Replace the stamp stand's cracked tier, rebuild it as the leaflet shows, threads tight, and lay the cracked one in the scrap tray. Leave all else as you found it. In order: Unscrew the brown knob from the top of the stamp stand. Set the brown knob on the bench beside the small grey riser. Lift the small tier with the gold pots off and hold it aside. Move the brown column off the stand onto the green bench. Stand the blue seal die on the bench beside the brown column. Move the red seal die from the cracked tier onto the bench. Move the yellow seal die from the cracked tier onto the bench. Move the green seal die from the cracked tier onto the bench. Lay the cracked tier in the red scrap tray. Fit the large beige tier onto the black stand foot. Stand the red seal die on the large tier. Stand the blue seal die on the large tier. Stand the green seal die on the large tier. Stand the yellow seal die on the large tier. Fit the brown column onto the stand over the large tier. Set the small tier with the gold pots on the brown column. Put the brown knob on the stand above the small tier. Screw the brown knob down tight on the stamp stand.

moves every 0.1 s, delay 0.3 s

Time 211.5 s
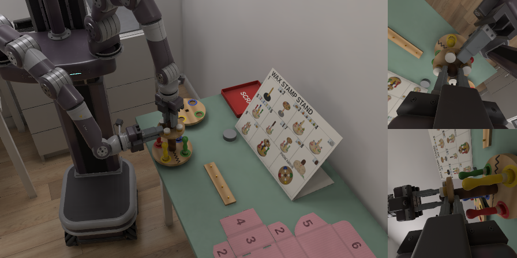C545 R470783529593499538500600502011e382729533 L478776532501600500421501562025e454656554

L499499501499440499500
L499499501500441500500
L499499501500441500500
L499499501500441500500
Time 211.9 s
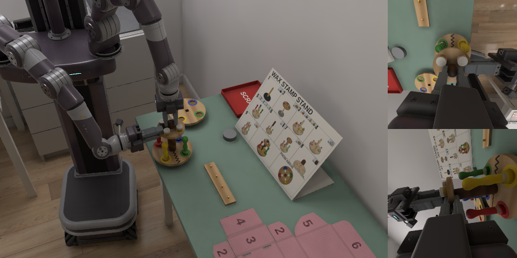C545 R470783529593499538500600502011e382729533 L478776532501600499405500470025e454656554

L499499501500441500500
L499499501500441499500
L499499501500440499500
L499499501499440500500
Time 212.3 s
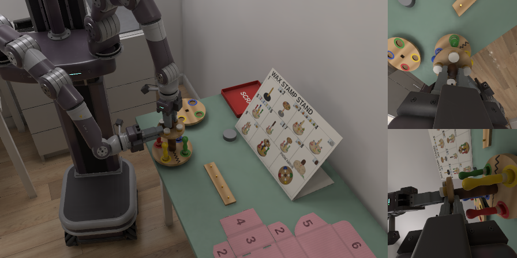C545 R470783529593499538500600502011e382729533 L478775532501600500463500407025e454656554

L499499502499440500500
L499499502500441499500
L499499502500441499500
L499499502500441499500
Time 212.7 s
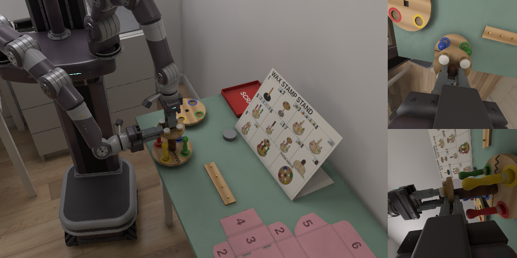C545 R470783529593499538500600502011e382729533 L478775532501600500550499413025e454656554

L499499502500441500500
L499499502500441500500
L499499502500446499500
L499499502500467499500
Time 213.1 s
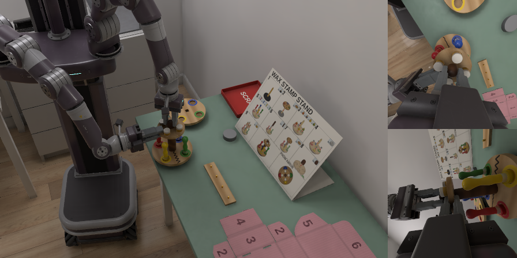C545 R470783529593499538500600502011e382729533 L478775532501600499596499473025e454656554

hold
hold
L498499502500500500510
hold
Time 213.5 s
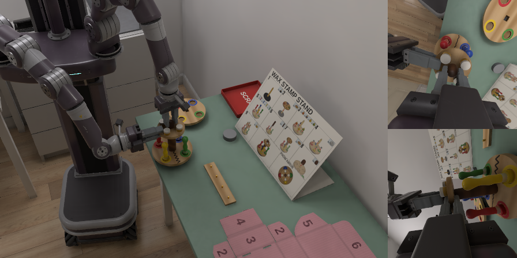C545 R470783529593499538500600502011e382729533 L478775532501600499586500551025e454656554

hold
hold
L499498500500501500500
L499498500500516500500
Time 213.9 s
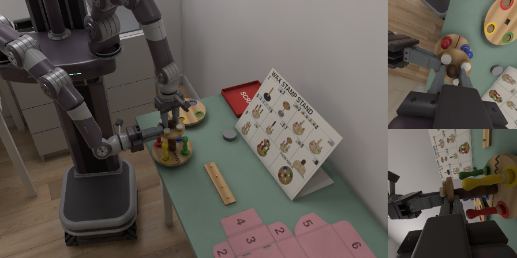C545 R470783529593499538500600502011e382729533 L478775532501600499583500555035e454656554

L500498501500540500500
L499498501500555500500
L499499501500559500500
L499499501500559500500
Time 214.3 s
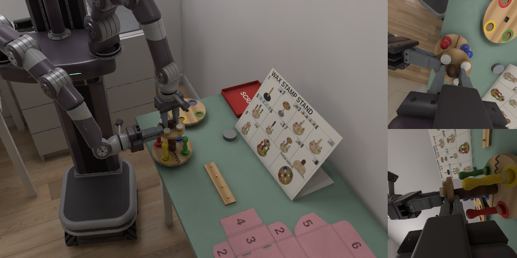C545 R470783529593499538500600502011e382729533 L478775532501600499588500547035e454656554

L499499501500559500500
L499499501500559500500
L499499501500559500500
L499499501500559500500
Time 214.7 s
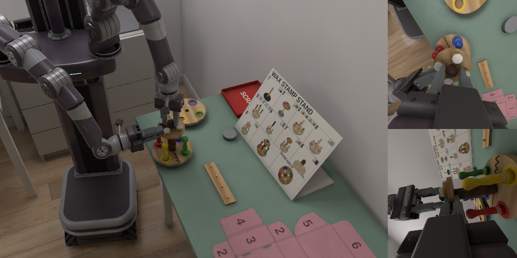C545 R470783529593499538500600502011e382729533 L478775532501600500597499474035e454656554

L499499501500559500500
L499499501500559500500
L499499501500560500500
L498499501500560500500
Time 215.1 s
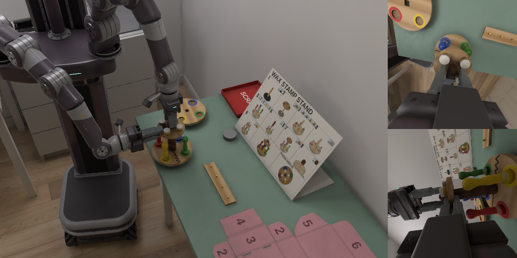C545 R470783529593499538500600502011e382729533 L478775532501600500530499405035e454656554

L498499501500559500500
L499499500500559500500
L499499501500559500500
L499499501501560500500
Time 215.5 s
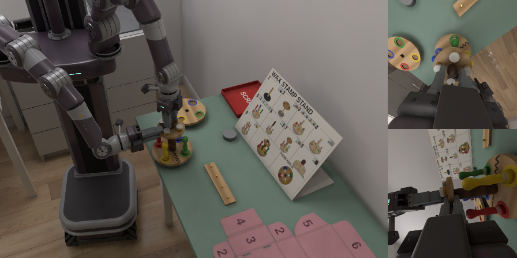C545 R470783529593499538500600502011e382729533 L478775532501600499445500417035e454656554

L499500501500559500500
L499500501500559500500
Re501501500 L499499501500559499465e503499497
L499499501500544499500
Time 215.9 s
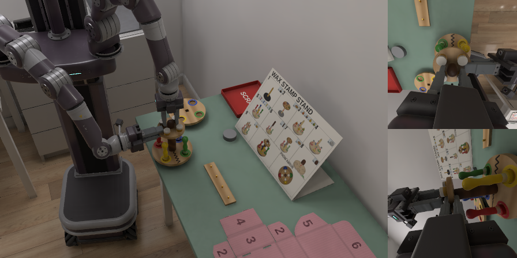C545 R470783529593499538500600502011e382729533 L478775532501600500400501491035e454656554

L499499501500520500500
hold
hold
L498499501500484500500
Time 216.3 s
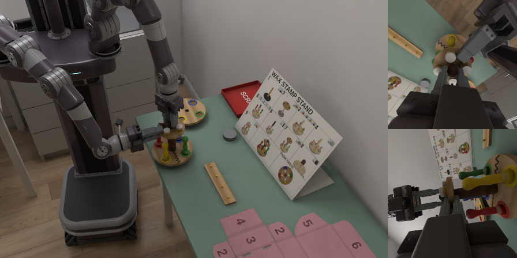C545 R470783529593499538500600502011e382728533 L478775532501600499424501565025e455655554

L498499501500460500500
L498499501500446500500
L499499501500441500500
L499499501500440500500
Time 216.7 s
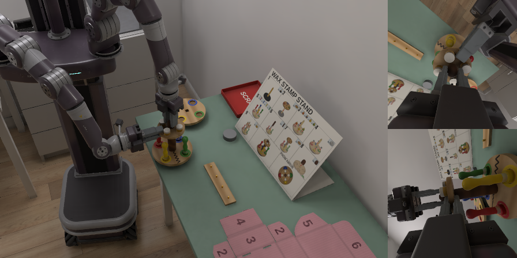C545 R470783529593499538500600502011e382728533 L478775532501600499425501566025e455655554

L499499501500441500500
L499499501499441500500
L499499501499440499500
L499499501500441499500
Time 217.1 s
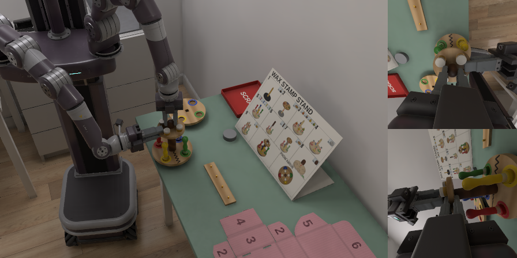C545 R470783529593499538500600502011e382728533 L478775532501600500402501481025e454656554

L499499501500441500500
L499499501499441500500
L499499501499441500500
L499499501500440500500
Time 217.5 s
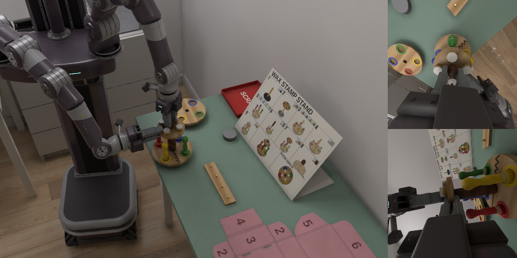C545 R470783529593499538500600502011e382728533 L478775532501600500453500412024e454655554

L499499501500440500500
L499499502500440499500
L499499502500441499500
L499499502500441500500
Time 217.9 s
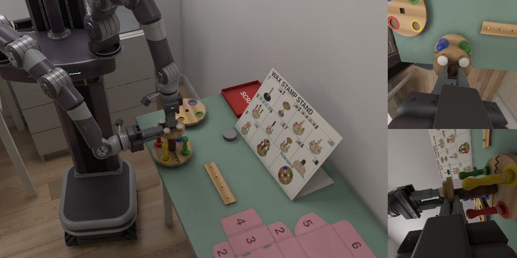C545 R470783529593499538500600502011e382728533 L478775532501600500539499408024e454656554

L499499502499441500500
L499499502500441499500
L499499502500441500500
L499500502500456500500
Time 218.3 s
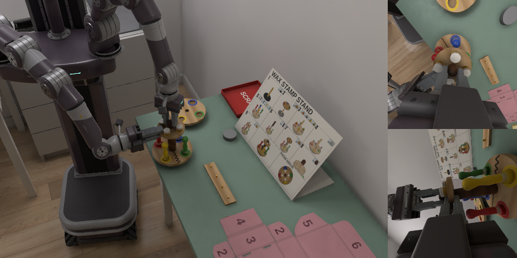C545 R470783529593499538500600502011e382728533 L478775532501600500596499473024e454656554

L498500502500479500500
hold
L498500502501500500500
hold
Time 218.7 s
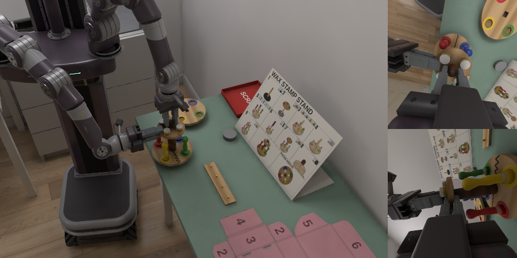C545 R470783529593499538500600502011e382728533 L478775532501600499589500546024e454656554

hold
L498500502500501500510
hold
hold
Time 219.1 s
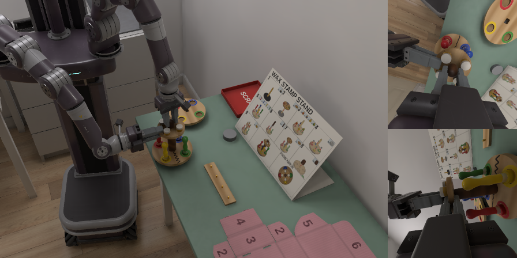C545 R470783529593499538500600502011e382728533 L478775532501600499584500555024e454656554

L500498500500516500500
L500498500500540500500
L499498501500554500500
L498498501500559500500
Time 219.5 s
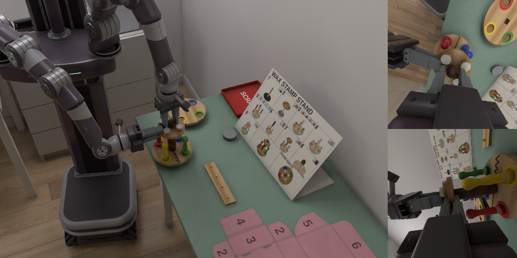C545 R470783529593499538500600502011e382728533 L478775532501600499584500554034e454656554

L499499501500560500500
L499499501500559500500
L499499501500559500500
L499499501500559500500
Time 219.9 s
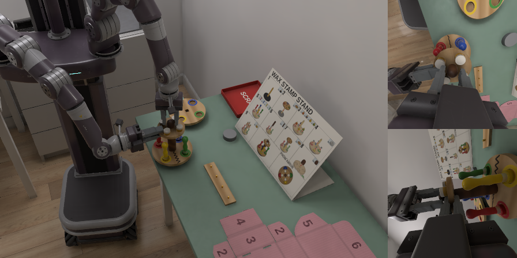C545 R470783529593499538500600502011e382728533 L478775532500600500599499485034e454656554

L499499501500560500500
L499499501500559500500
L499499501500559500500
L499499501500559500500
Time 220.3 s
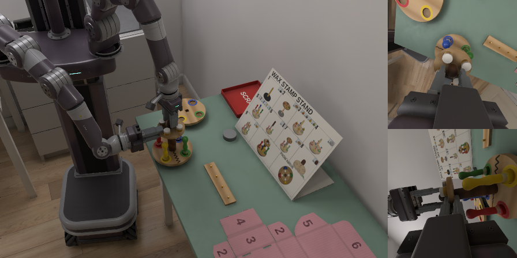C545 R470783529593499538500600502011e382728533 L478775532501600500551499414034e454656554

L499499501500559500500
L498498501500559500500
L498498501500560500500
L499499501501560500500
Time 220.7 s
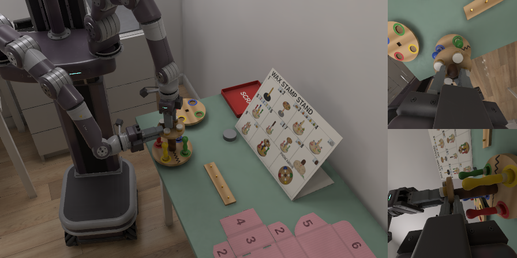C545 R470783529593499538500600502011e382728533 L478775532501600499465500406034e454656554

L499500501501559500500
L499500500500559500500
L499499500500559500500
L499499501500559500466
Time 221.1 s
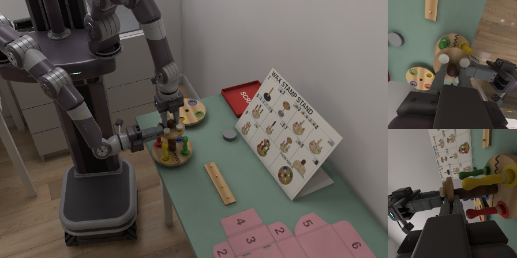C545 R470783529593499538500600502011e382728533 L478775532501600500405501469034e454655554

L499499501500544500500
L499499502500520500500
hold
hold
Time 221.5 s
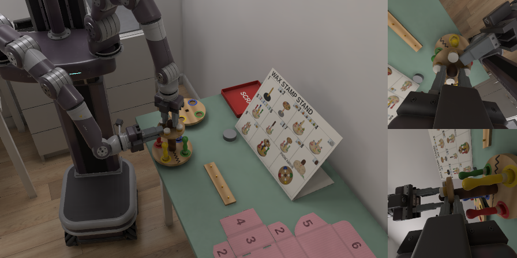C545 R470783529593499538500600502011e382728533 L478775532501600500416501555025e454656554

L499499501500484500500
L499499501500460500500
L499499501500445499500
L499499501500441499500
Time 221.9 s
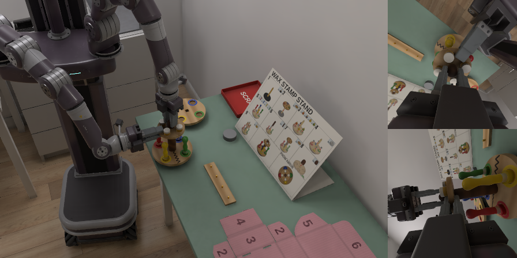C545 R470783529593499538500600502011e382728533 L478775532501600500427501569025e454656554

L499499502499441500500
L499499502499441500500
L499499502500441500500
L499499501500440500500
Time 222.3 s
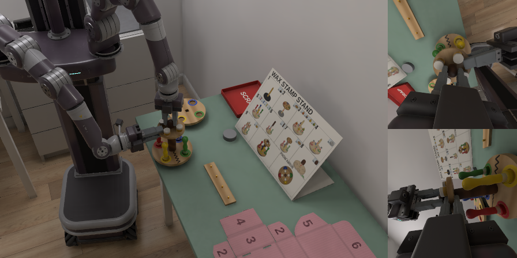C545 R470783529593499538500600502011e382728533 L478775532501600500400501503025e454656554

L499499501500440500500
L499499501500441500500
L499499502500441500500
L499499502500441500500
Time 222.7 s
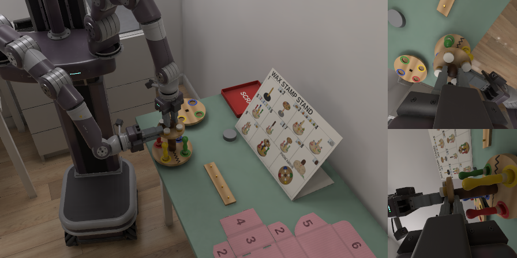C545 R470783529593499538500600502011e382728533 L478775532501600499435500424025e454656554

L498499501500441499500
L498499501500440499500
L499499501499440500500
L499499501499440500500
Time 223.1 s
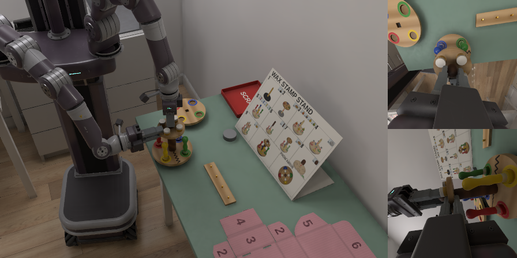C545 R470783529593499538500600502011e382728533 L478775532501600500518499402025e454656554

L499499501500441500500
L499499501500442500500
L499499501500441499500
L499499501500441499500
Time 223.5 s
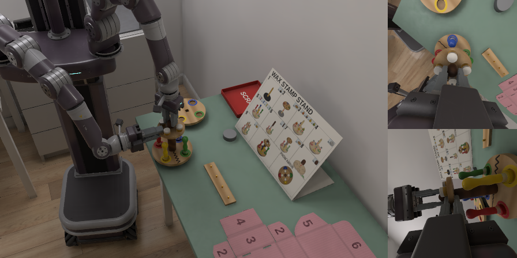C545 R470783529593499538500600502011e382728533 L478775532501600499583499444025e454656554

L499499501500456500500
L499499501500480500500
hold
hold
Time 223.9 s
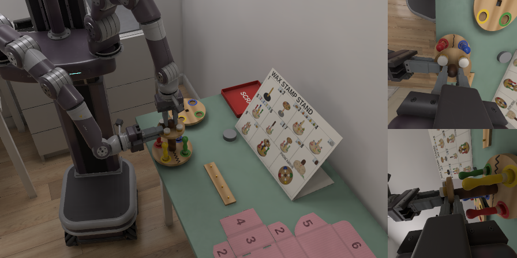C545 R470783529593499538500600502011e382728533 L478775532501600500592499539025e454656554

L499499501500500500510
hold
hold
L499499501500516500500
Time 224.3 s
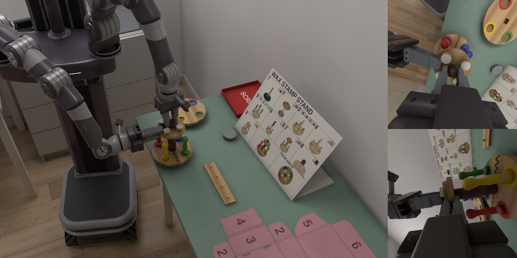C545 R470783529593499538500600502011e382728533 L478775532501600500584500554025e454656554

L499499501500540500500
L499499501500555500500
L498499501500559500500
L498498501500559500500
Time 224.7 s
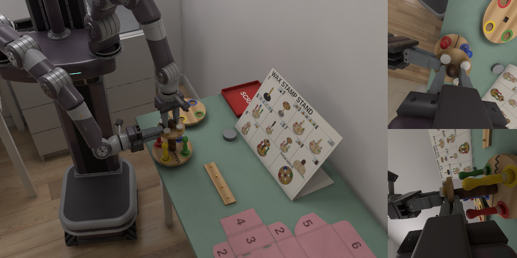C545 R470783529593499538500600502011e382728533 L478775532501600500588500547035e454656554

L499498501500559500500
L499499501500559500500
L499499501500559500500
L499499501500559501500
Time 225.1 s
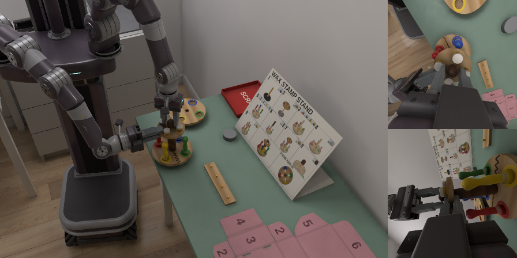C545 R470783529593499538500600502011e382728533 L478775532501600500593499464035e454656554

L499499501500559501500
L499499501500559500500
L499499501500560500500
L498499501500559500500
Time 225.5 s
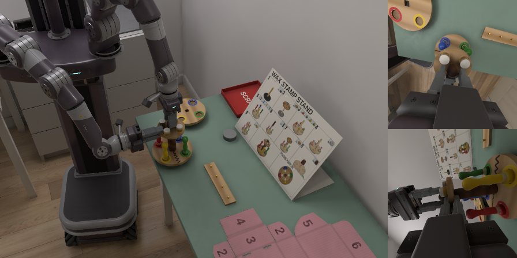C545 R470783529593499538500600502011e382728533 L478775532501600499530499405035e454656554

L499499501500559500500
L499499500500560500500
L499499500500559500500
L499499501500559499500
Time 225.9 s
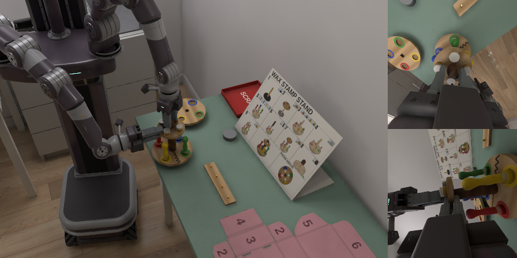C545 R470783529593499538500600502011e382728533 L478775532501600499445500416035e454656555

L499499501500560499500
L498499501500559500500
L499499501501559500465
L499499501500544500500
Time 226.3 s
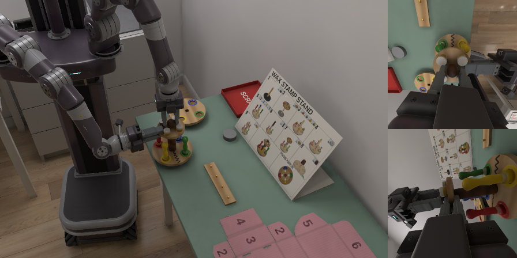C545 R470783529593499538500600502011e382728533 L478775532501600499400501491035e454656554

L499499501500519500500
L499499501500489500500
L499499501500461500500
L499498501500445499500
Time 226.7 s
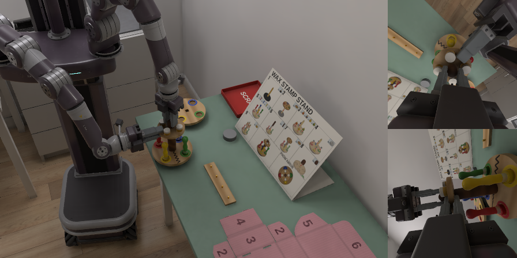C545 R470783529593499538500600502011e382728533 L478775532501600500421501562025e454656554

Re501501500 L499498501500441499500e503498497
L498499501500441500500
L499500501499440500500
L499499501499441500500
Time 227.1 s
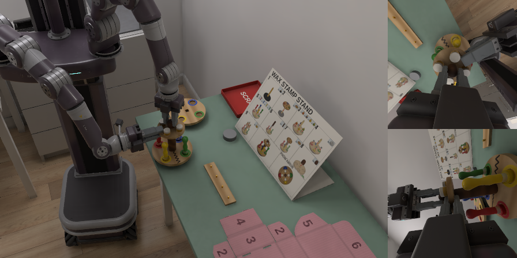C545 R470783529593499538500600502011e382728533 L478775532501600500403501526025e454656554

L498498501500441500500
L499499501500441500500
L499499501500440500500
L499499501499440500500
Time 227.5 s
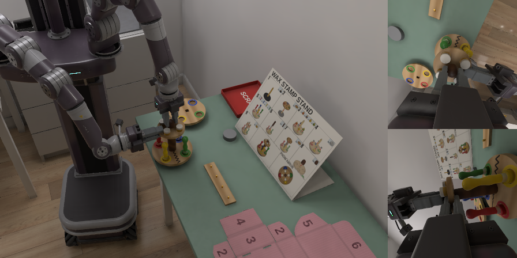C545 R470783529593499538500600502011e382728533 L478775532501600499420500441025e454655554

L499499501499441499500
L499498501500441499500
L498498501500441500500
L499499501499441500500
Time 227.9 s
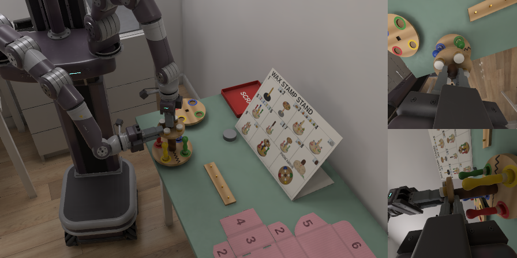C545 R470783529593499538500600502011e382728533 L478775532501600500496500400025e454655554

L499499501500440500500
L499499501500440500500
L499499501500441499500
L499498501500441499500
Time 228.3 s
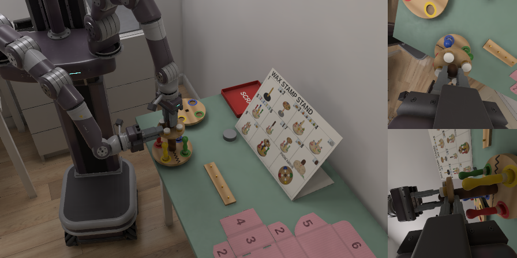C545 R470783529593499538500600502011e382728533 L478775532501600499575499434025e454655554

L499498501500441500500
L499499501499456500500
L499499501500480499500
hold
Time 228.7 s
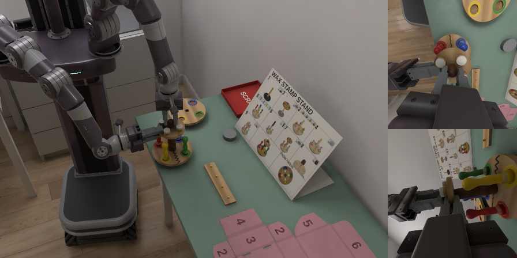C545 R470783529593499538500600502011e382728533 L478775532501600500598499517025e454655554

L499499501500500500500
hold
hold
L498498501
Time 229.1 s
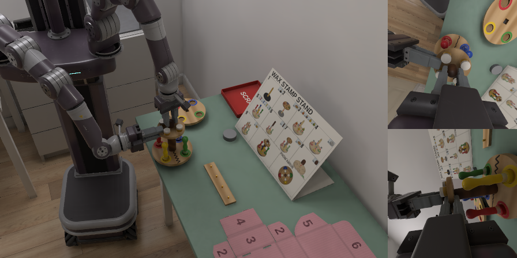C545 R470783529593499538500600502011e382728533 L478775532501600500584499555025e454655554

L498496501
L499493501
L499487501
L500482502500501500500
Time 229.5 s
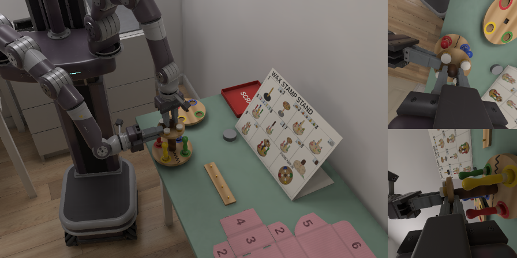C545 R470783529593499538500600502011e382728533 L478775532501600500584500555025e454655554

L505481504500506500500
L512485506500512500500
L521494509500520500500
L529503513500526500500
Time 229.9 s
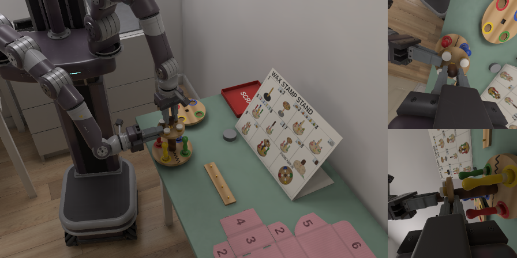C545 R470783529593499538500600502011e382728533 L479770532501600499584499554025e452652556

L534510515500531500500
L536513517500534499500
L536519519500534499500
L533525521500533499500
